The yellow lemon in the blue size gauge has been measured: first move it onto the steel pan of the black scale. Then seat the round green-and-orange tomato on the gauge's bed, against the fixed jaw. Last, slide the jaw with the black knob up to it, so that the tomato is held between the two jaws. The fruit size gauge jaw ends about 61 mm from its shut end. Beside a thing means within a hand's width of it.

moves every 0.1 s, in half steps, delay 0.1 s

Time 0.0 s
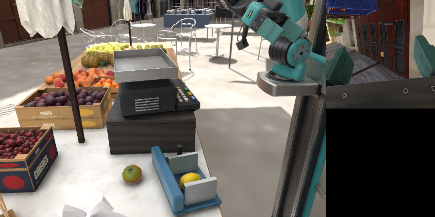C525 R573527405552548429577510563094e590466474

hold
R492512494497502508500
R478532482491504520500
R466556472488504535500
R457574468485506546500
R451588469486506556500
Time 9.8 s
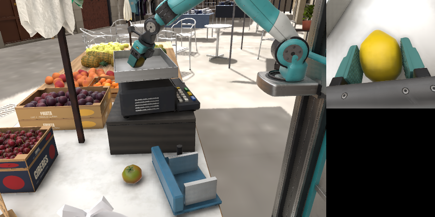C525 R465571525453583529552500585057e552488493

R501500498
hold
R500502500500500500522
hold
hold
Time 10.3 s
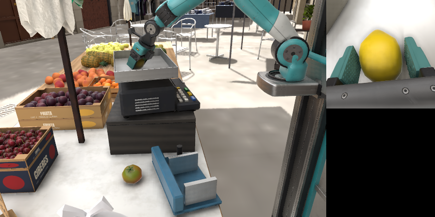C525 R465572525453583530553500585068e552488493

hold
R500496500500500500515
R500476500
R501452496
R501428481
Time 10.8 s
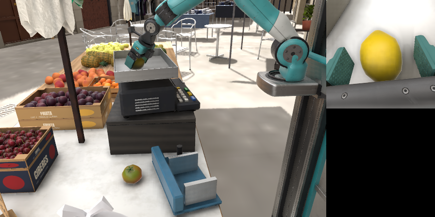C525 R465571525453583530553500585094e552488493

R499420463499500502500
R498426440491504506500
R496444424482510509500
R495458405473514511500
R495468397469516510500
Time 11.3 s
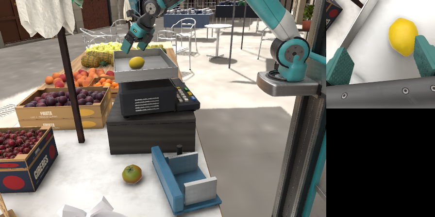C525 R465553514451583526555507583094e559481488

R497480391465518508500
R498492394467518506500
R495506395465518505500
R496518400466518503500
R498530404466520501500
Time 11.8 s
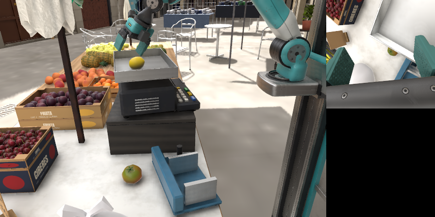C525 R463549485447585508567536565094e562478480

R499538407465520498500
R496548417466518496500
R497556423467518495500
R498566428466518493500
R500572437467520492500
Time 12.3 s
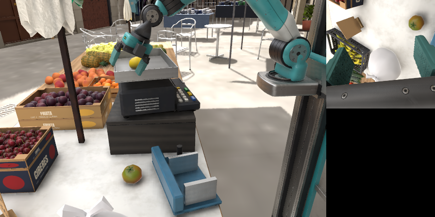C525 R463561462450586492578549539094e558482475

R501578442467520487500
R502582448469520486500
R499588458470520484500
R499592463472520484500
R500592468475520480500
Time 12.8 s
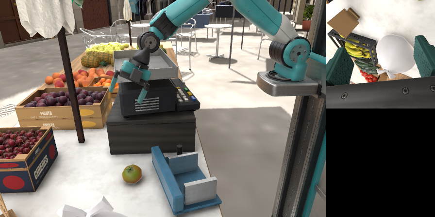C525 R463582449457587476588546510094e547492472

R502596472476522479500
R502602480477522477500
R502600482479522478500
R504608488480522476500
R502606489483520476500
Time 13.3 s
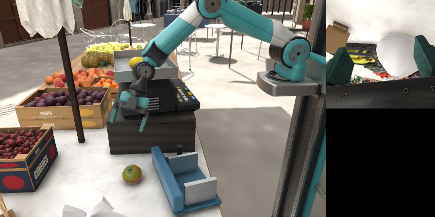C525 R463608442469588465595527484094e535509472

R502600494485518475500
R503588495488516479500
R503570499493514485500
R502556501495510489500
R501532498497506493500
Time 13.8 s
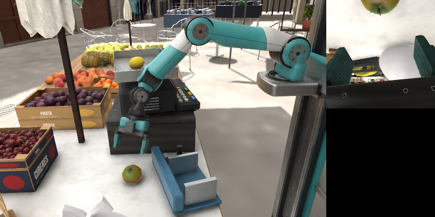C525 R464631441479589460595508468094e527530473

hold
hold
hold
R502524504496498502500
R504550505492498504500
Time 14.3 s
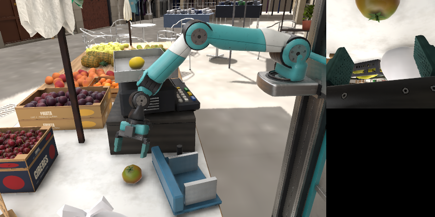C525 R464634441480589459594506467094e526534474

R502576504489500505500
R498580499488500506500
R497578498
R495568497496500502497
R493552495
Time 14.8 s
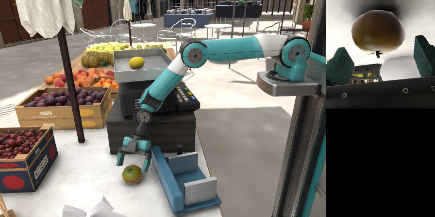C525 R464651442478585453594506467094e524550477

R497538498500500500497
R498520499
hold
hold
R500498500500500500497
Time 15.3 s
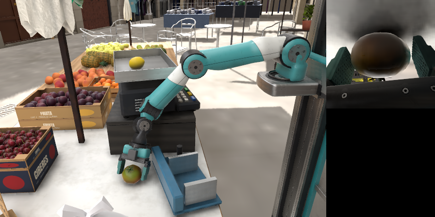C525 R463659441477585452594506467089e524560476

hold
R500500500500500500497
hold
R500500500500500500497
hold
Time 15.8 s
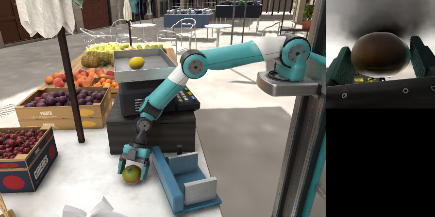C525 R463659441477585452594506467080e524560477

R500500500500500500497
hold
R500500500500500500497
hold
R500500500500500500497
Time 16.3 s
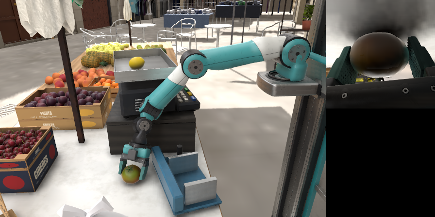C525 R463659441478585452594506467075e524560477

hold
R500500500500500500497
R500500500500500500497
R500500500500500500497
R500496500500500500497
R500478500500500500497
R503456499500500500497
R516434494500496500497
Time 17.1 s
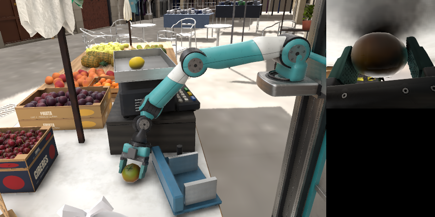C525 R463656441477585452594506467072e524559477

R534420489500492500500
R550414484500488500497
R565416479500484500500
R579426474500482500497
R585436471500480500500
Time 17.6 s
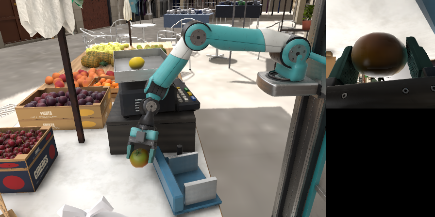C525 R475637437482585450597507476072e525535475

R592452469500480500500
R598466468499480497497
R601484465499480497500
R603502464500480500500
R599524466500482500500
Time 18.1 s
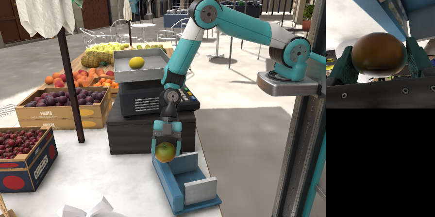C525 R496627430490585448599506491071e532516470

R595540468500482500500
R580554472500484500500
R570564475500488500500
R551568482499492497500
R532566488
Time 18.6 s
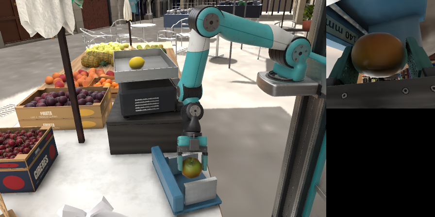C525 R520640422497585447600507506071e531522461

R513556492500500500500
R507546490
R504536491
R501526491
R501512496
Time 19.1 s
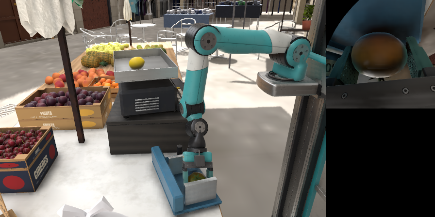C525 R523653419498585447600506507071e528535457

R501502498
hold
hold
R501500498500500500514
hold
hold
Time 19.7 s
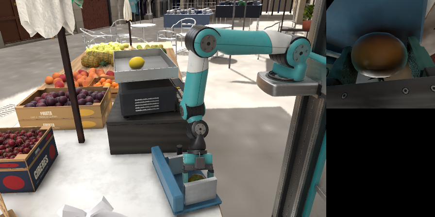C525 R524654419498585447600507507085e528536456

R499500502
R499488502
R500466500
R499436502
R498414506
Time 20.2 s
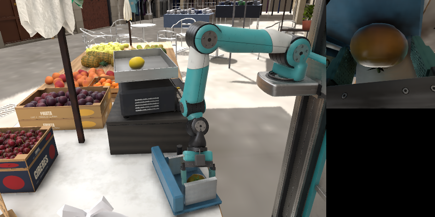C525 R524651419498585447600507507085e529534456

R494414513499496504497
R493432517500490510500
R490452522502482521497
R487464525505472532500
R484470530508464542497
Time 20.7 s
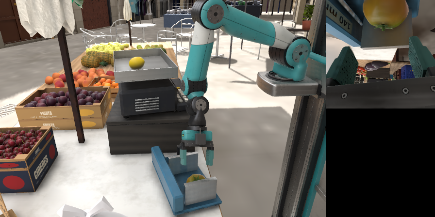C525 R522633422495585448598514513079e534516460

R483474535512460547500
R483478539516460547497
R482482541519458547500
R480484540522456546497
R482490541525458544500
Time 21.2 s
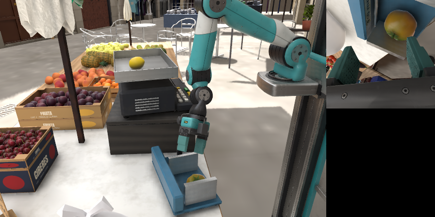C525 R517626432476585453571548552070e536508465

R481492542528458544497
R483496542530458540500
R483500542536458537497
R482502544538458536500
R481504542539458532497
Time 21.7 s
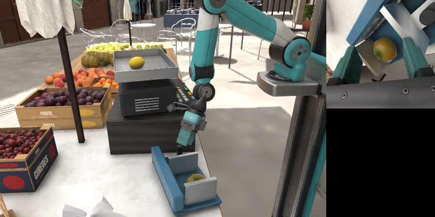C525 R513625443461585465526547584064e538505468

R481508545541458528500
R482514544542460527497
R485522543545460523500
R489524534539466517497
R491526523534470514500
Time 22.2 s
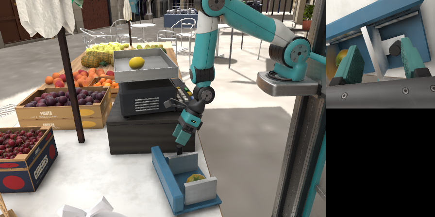C525 R508628454451585480484514598055e536507468

R495520511523480509497
R498510503
R501502503503500499497
hold
R501500498500500500497
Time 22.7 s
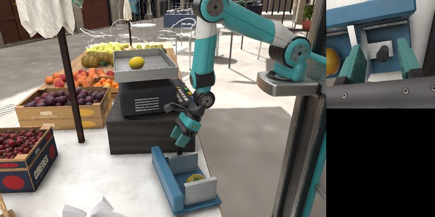C525 R507631457449585486472499596049e535511466

R501510498500500500495
R500532500
R500548500
R500554500
R501548498499500502490
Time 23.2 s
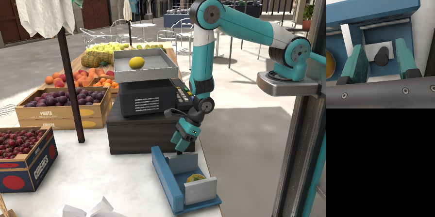C525 R507638457449585486472499596044e532516465

R500538500
R502524501
hold
R500502500
hold
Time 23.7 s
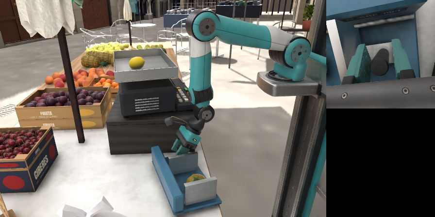C525 R507645457448584485472500596034e529525464

R500500500499500497466
hold
R500498500500500500500
hold
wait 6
R502498489
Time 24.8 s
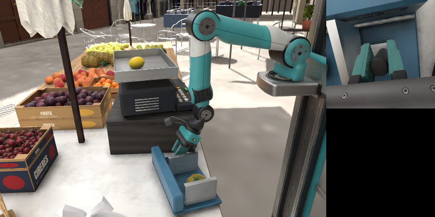C525 R507645457449585485472500596022e529525465

R506498480
R509498465
R511498459
R512498455
R512498455
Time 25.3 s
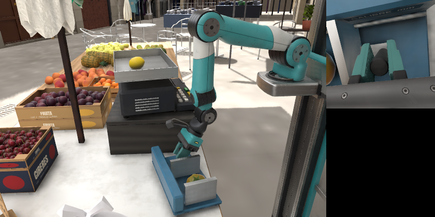C525 R509645451449585486473500596022e531525458

R512498457
R512498462
R508498467
R509498470
R507498476
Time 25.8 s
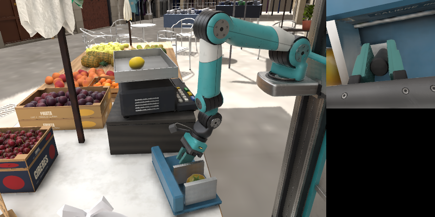C525 R511645443449585486473500596022e534525447

R505498482
hold
R504498488
hold
hold
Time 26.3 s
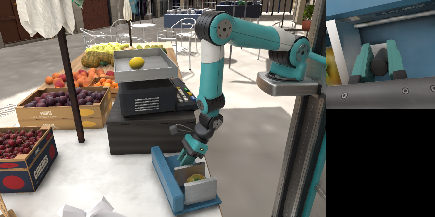C525 R512645441449585486473500596022e536525445

hold
R503498492500500500518
hold
hold
R500500500
R500496500500500500504
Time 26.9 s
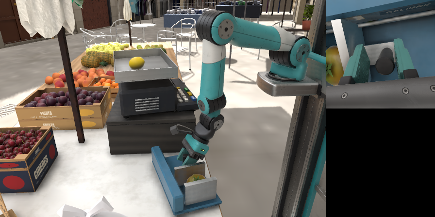C525 R512645440449585485473500596040e536525444

R500482500
R500462500
R500442500
R502428501500500500517
R508418503
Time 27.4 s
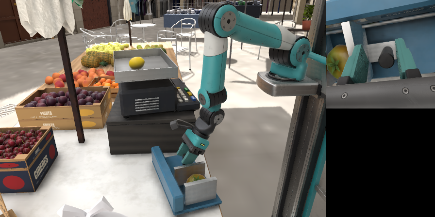C525 R512640440449585485473500596044e539518445

R512416504500500500517
R515424506
R514436507500500500516
R514446507
R513458506
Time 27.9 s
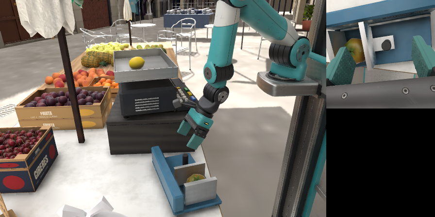C525 R515620441449585485473500596088e548498450

R508476503
hold
hold
hold
hold
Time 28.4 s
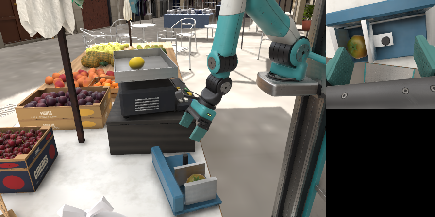C525 R517613442449585485473500596094e552493452

hold
hold
hold
hold
hold
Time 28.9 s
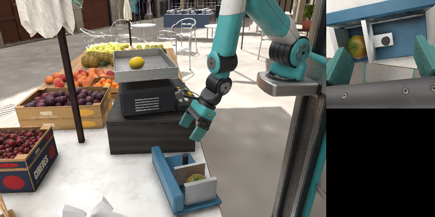C525 R517613442449585485473500596094e552493452

done
